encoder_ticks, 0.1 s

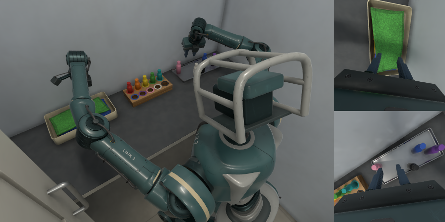R joints 110 62 -92 90 -99 95 -122, 530 -413 134, 32 -20 -93, -53 -85 -1, 37. L joints 114 14 -106 45 -80 91 96, 647 189 155, 23 14 -96, 91 -39 16, 44. Torso joints 247. Base. Camera -73 391 781, 47 -47 -75, -72 -69 -2
3304,2755,1005,3071,916,3124,657,37,3340,2209,837,2555,1133,3086,3136,44,247,0,0,2048

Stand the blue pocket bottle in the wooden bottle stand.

3320,2803,993,3055,914,3118,604,37,3340,2208,837,2554,1133,3086,3136,44,247,0,0,2048
